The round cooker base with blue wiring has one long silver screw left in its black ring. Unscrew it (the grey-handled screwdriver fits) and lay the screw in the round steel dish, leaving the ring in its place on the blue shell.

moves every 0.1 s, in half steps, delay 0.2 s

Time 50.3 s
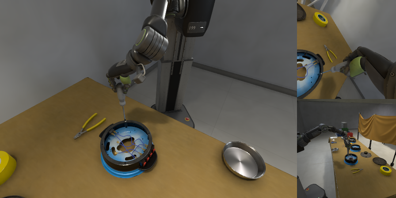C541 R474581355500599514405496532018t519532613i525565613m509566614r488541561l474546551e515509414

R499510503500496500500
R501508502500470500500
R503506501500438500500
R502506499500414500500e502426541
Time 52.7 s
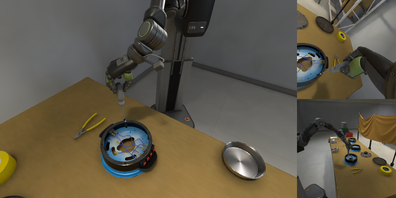C541 R474581355494599513401496485018t519532613i525565613m509566614r488541561l474546551e514495423

R499498506500542500500
R499496506500526500500
hold
R502498503500504500500
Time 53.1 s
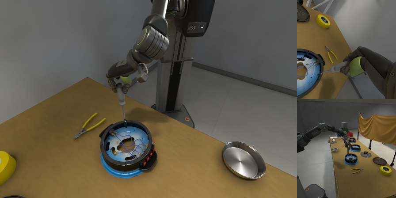C541 R474581355500599514404496528018t519532613i525565613m509566614r488541561l474546551e515507415

hold
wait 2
R503498501
R504500502
R504506502
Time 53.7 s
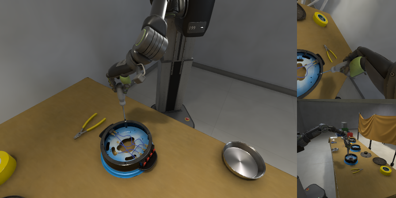C541 R474581355500599514405496532018t519532613i525565613m509566614r488541561l474546551e514509414

R504510502500496500500
R503508501500470500500
R502506499500440500500
R500506500500414500500
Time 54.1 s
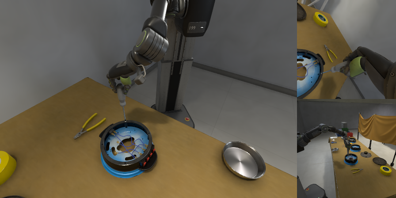C541 R474582355500599514405496531018t519532613i525565613m509566614r488541561l474546551e515509414

R500506500500400500500
R502506499500390500500
R503506498502382499500
R506506498502378499500e463456554
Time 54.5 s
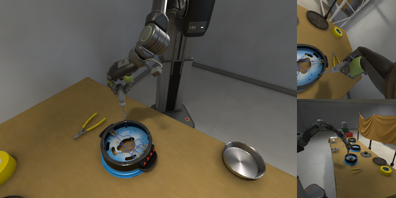C541 R474582354493599512402495482018t519532613i525565613m509566614r488541561l474546551e513497421

R507506500500382500500
R507506503500396500500
R507506503500414500500
R503502501500440500500
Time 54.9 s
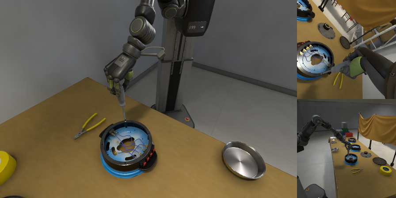C541 R474582353486599504444496417018t519532613i525565613m509566614r488541561l474546551e506488432

R502494499500470500500
R502492499502508499500
R503490501500544500500
R504492502500570500500e604472448
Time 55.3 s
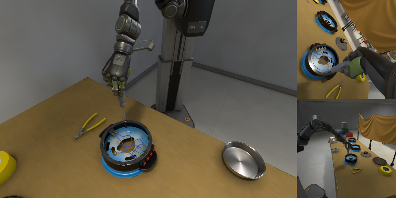C541 R475582353486599498484496401018t519532613i525565613m509566614r488541561l474546551e490491442

R504494502498588501500
R498496501498602501500
R497498502500610500500
R498498504500612500500
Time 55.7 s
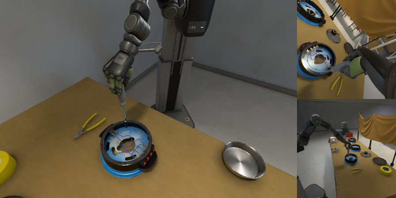C541 R475581354486599504446496416018t519532613i525565613m509566614r488541561l474546551e505487434

R502500506500612500500
R503498508500612500500
R503498508500594500500
R502500506500568500500
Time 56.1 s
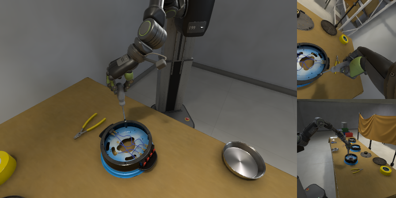C541 R474581354493599512403496476018t519532613i525565613m509566614r488541561l474546551e513495423

R500500504500542500500
R500498504500526500500
R500496504500512500500
hold
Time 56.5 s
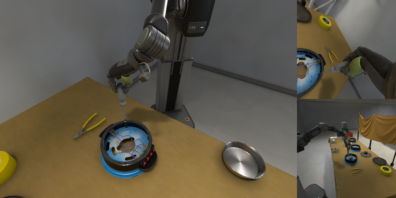C541 R475581355499599514404496527018t519532613i525565613m509566614r488541561l474546551e514507415

hold
R499500503
R498502504500500500500
R498508504
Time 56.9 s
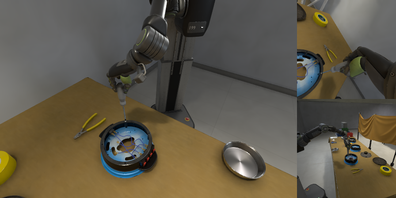C541 R475581355500599514405496532018t519532613i525565613m509566614r488541561l474546551e513509414

R499510503500494500500
R501506502500470500500
R501506502500440500500e504444528
R502506499500414500500
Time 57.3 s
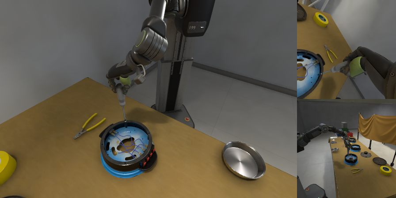C541 R474582355500599514404496529018t519532613i525565613m509566614r488541561l474546551e513509414

R500506500500400500500
R502506499500390500500e482434557
R502506499501384502500
R506506501501380502500
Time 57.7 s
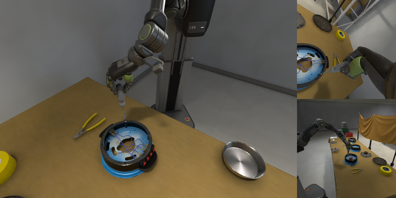C541 R474582354492599511404496472018t519532613i525565613m509566614r488541561l474546551e512497422

R508506502502384499500e445476551
R507506503502400499500
R504506502500418500500
R503504501500440500500
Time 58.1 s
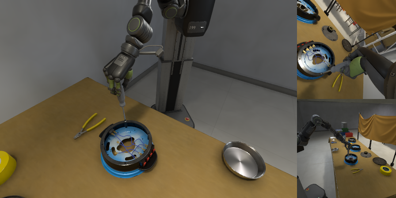C541 R474582354486599503451496413018t519532613i525565613m509566614r488541561l474546551e505488433

R503496501500464500500
R501492502500496500500
R501490502500536500500
R504490502501564502500
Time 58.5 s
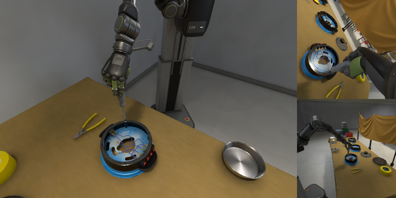C541 R474582354486599498484496401018t519532613i525565613m509566614r488541561l474546551e489492442

R506494501501582502500
R501496502498596501500
R497498502498608501500
R496498505500612500500
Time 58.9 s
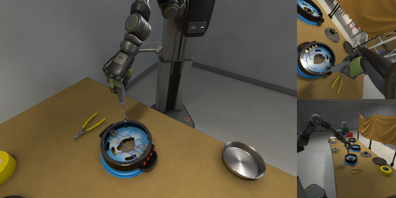C541 R474581354486599504450496413018t519532613i525565613m509566614r488541561l474546551e503487435

R500498504500614500500
R502498506500614500500
R504500507500600500500
R502500506500576500500
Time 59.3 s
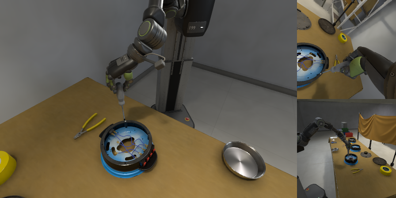C541 R474581354493599512402495480018t519532613i525565613m509566614r488541561l474546551e511494424

R502500506500548500500
R500498504500528500500
R500496504500516500500
hold
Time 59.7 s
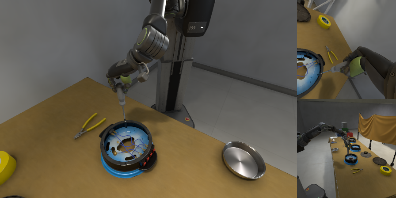C541 R474581355500599514404496527018t519532613i525565613m509566614r488541561l474546551e513506415

hold
R502498503
hold
R502498503500500500500
hold
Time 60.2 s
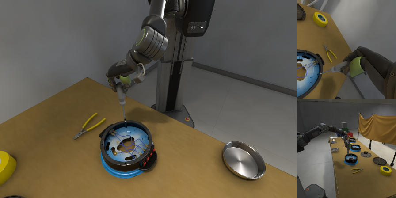C541 R474581355500599514405496532018t519532613i525565613m509566614r488541561l474546551e512509414

R501498502
hold
R503500501
R504506502
R504510502500496500500
R501508502500472500500
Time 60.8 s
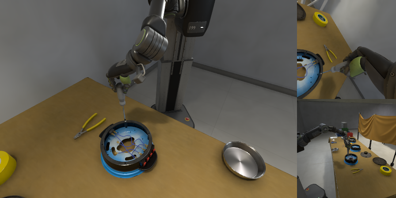C541 R474581355500599514405496532018t519532613i525565613m509566614r488541561l474546551e512509414

R500506500500442500500e503446527
R502506499500416500500
R502506499500402500500
R502506499500392500500
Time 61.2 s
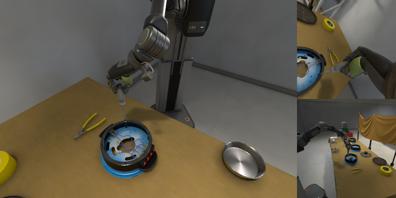C541 R474582355498599514401495515018t519532613i525565613m509566614r488541561l474546551e513504416

R502506499502384499500e469444560
R504506500502380499500
R506506501500380500500
R508506502500396500500
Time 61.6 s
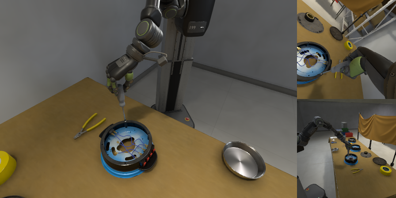C541 R474582354488599508421496439018t518532613i525565613m509566614r488541561l474546551e509491427

R507506503500414500500
R504504502500438500500
R503496501500464500500
R500492500502498499500
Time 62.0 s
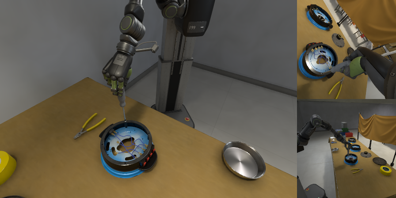C541 R475582354486599499474495403018t519532613i525565613m509566614r488541561l474546551e496489438

R500490500500534500500
R503490501500562500500e597468451
R504494502500582500500e599480444
R501496502500598500500
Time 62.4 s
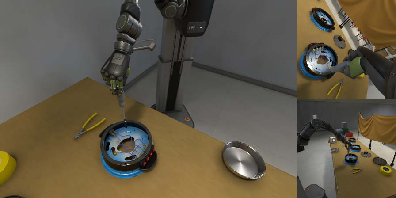C541 R474581354486599500470496405018t519532613i525565613m509566614r488541561l474546551e492490441

R498498504498610501500
R498500504500614500500
R500498504500614500500
R502498506500612500500e527570438
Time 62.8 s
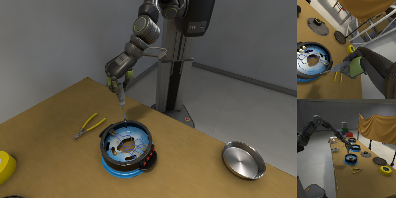C541 R474581354489599509417496445018t518532613i525565613m509566614r488541561l474546551e509489430

R503498508500600500500
R504500507502574499500
R502498506502548499500
R499498506500530500500
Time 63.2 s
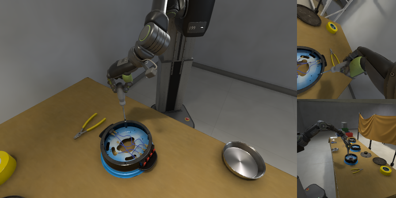C541 R474581355498599513401496513018t518532613i525565613m509566614r488541561l474546551e514501418

R500496504500516500500
hold
hold
hold
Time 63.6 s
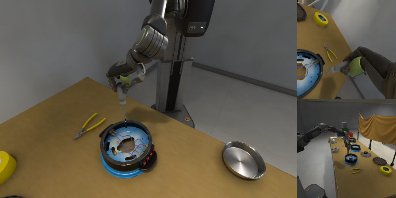C541 R474581355501599514405496532018t518532613i525565613m509566614r488541561l474546551e514508414

hold
hold
R501498502
hold
R501498502
R499498503
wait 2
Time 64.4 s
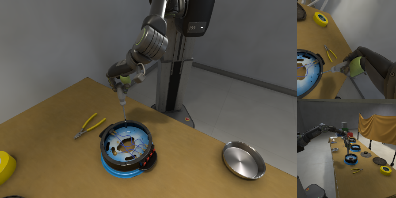C541 R474581355501599514405496532018t518532613i525565613m509566614r488541561l474546551e513509414

R501498502
R500502500
R500508500
R501510502500496500500
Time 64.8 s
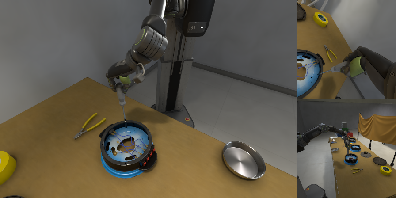C541 R474581355501599514405496532018t518532613i525565613m509566614r488541561l474546551e513509414

R503508501500470500500
R503508501500440500500e504442528
R502506499500414500500e501424542
R500506500500400500500
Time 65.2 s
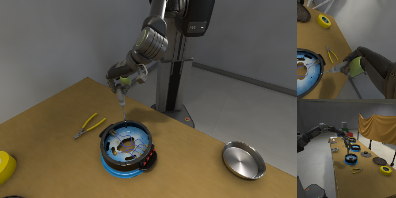C541 R474582355500599514403496526018t518532613i525565613m509566614r488541561l474546551e513508414

R501506497500390500500
R502506499500384500500e471444559
R504506500500380500500
R507506503500380500500
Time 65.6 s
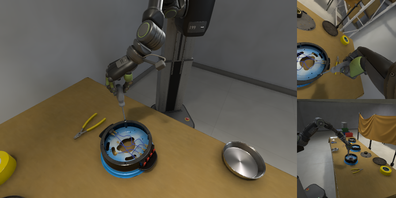C541 R473582353490599510411496455018t518532613i525565613m509566614r488541561l474546551e511494424

R508506502500396500500
R504506502500412500500
R503502501500440500500
R503496501500470500500
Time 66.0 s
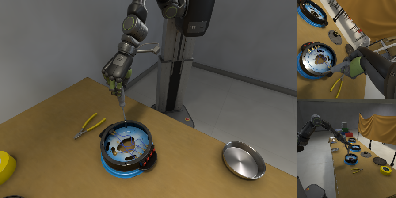C541 R474582353486599501465496406018t518532613i525565613m509566614r488541561l474546551e500488435

R501492502501508502500
R503490501500544500500e583466459
R503492501498570501500e609468445
R503494501498588501500e597490443
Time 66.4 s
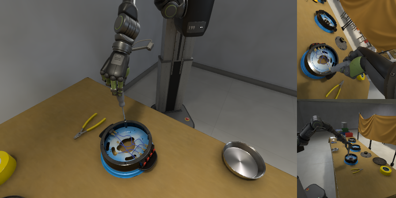C541 R474581353486599500477496403018t518532613i525565613m509566614r488541561l474546551e489491442

R499496503498602501500
R498498504500610500500
R499500506500612500500e541546441
R500498504500614500500
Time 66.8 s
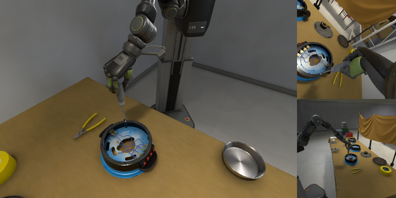C541 R474581354488599507425495434018t518532613i525565613m509566614r488541561l474546551e508488431

R503498505500612500500
R503498505502594499500
R502500506502568499500
R500498507500542500500
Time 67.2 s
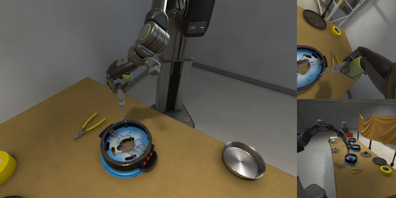C541 R474581354496599513400495504018t518532613i525565613m509566614r488541561l474546551e514499420

R502498506500524500500
R500496504500512500500
hold
hold
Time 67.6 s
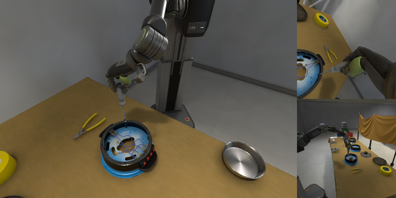C541 R474581355500599514405496531018t518532613i525565613m509566614r488541561l474546551e514509414

R501498502
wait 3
R502498503
R502502503
R502506503
R502510503500496500500
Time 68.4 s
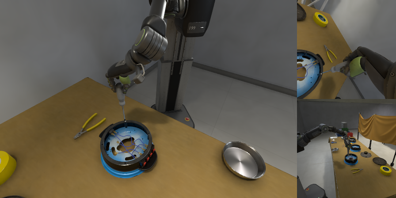C541 R474581355500599515405496532018t518532613i525565613m509566614r488541561l474546551e514510414

R501508502500470500500e508470512
R501508502500440500500e507442526
R500506500500414500500e501426542
R502506499500402500500
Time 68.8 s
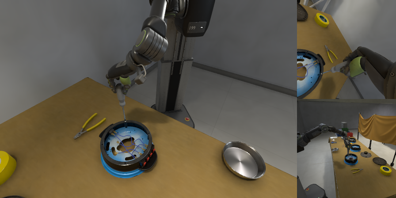C541 R474582355499599514403496525018t518532613i525565613m509566614r488541561l474546551e514508414

R502506499500390500500
R503506498500384500500e472444556
R504506500502380499500
R506506501502382499500
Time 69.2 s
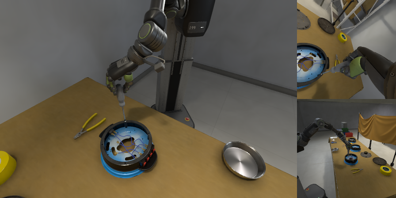C541 R473582354491599511407495463018t518532613i525565613m509566614r488541561l474546551e512494424

R507506503500396500500e427494549
R504506502500414500500
R504502502500440500500
R503496501500468500500
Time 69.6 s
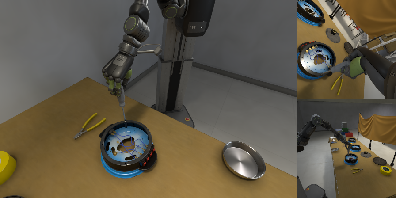C541 R474582353486599502459496409018t518532613i525565613m509566614r488541561l474546551e501488435

R501492502500508500500
R503490501501546502500
R506492501499570503500e611468444
R504494500498586501500e601488443
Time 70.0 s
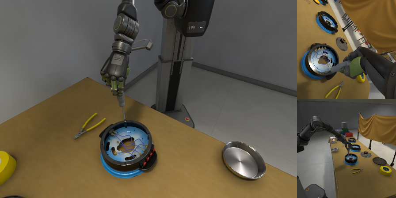C541 R474582353487599499481496402018t518532613i525565613m509566614r488541561l474546551e489491442

R498496501498602501500
R495498503500612500500
R497500507500614500500e541546441
R502500506500614500500
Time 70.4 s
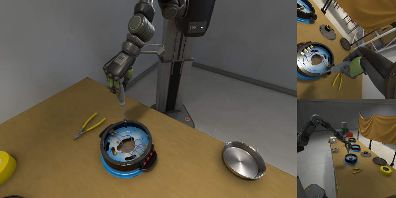C541 R474580353487599506432496426018t518532613i525565613m509566614r488541561l474546551e508488431

R504498507500612500500
R503498505500594500500
R502498506500568500500
R499498506500542500500
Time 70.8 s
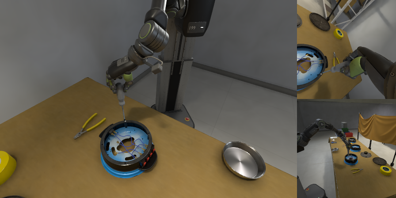C541 R474581354495599513400495495018t518532613i525565613m509566614r488541561l474546551e514499419

R500498504500524500500
R502498503500512500500
hold
hold
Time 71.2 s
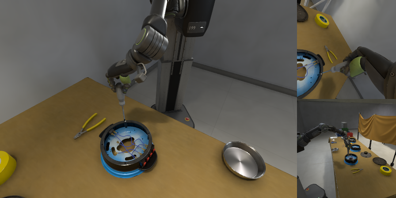C541 R474581355500599514405495530018t518532613i525565613m509566614r488541561l474546551e514508414

hold
R499498503
R500500504
R502506503
R502510503500496500500
